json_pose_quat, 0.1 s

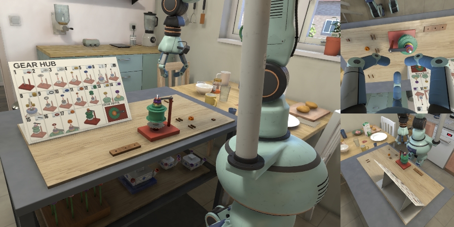R 311 81 253, 1 0 -100, 67 75 1, 36, tips 0 -26 133, 23 13 132, -22 13 133. Base. Camera -295 715 466, 62 -68 -39, -71 -70 8
{"arm": {"position": [0.311, 0.081, 0.253], "rotation": [0.003, 0.357, 0.934, 0.004], "gripper": 0.036, "thumb": [0.000, -0.026, 0.133], "index": [0.023, 0.013, 0.132], "middle": [-0.022, 0.013, 0.133]}, "base": [0.000, 0.000, 0.000]}

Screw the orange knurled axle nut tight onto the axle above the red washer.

{"arm": {"position": [0.306, 0.049, 0.208], "rotation": [0.003, 0.293, 0.956, 0.004], "thumb": [0.000, -0.025, 0.132], "index": [0.022, 0.013, 0.133]}}
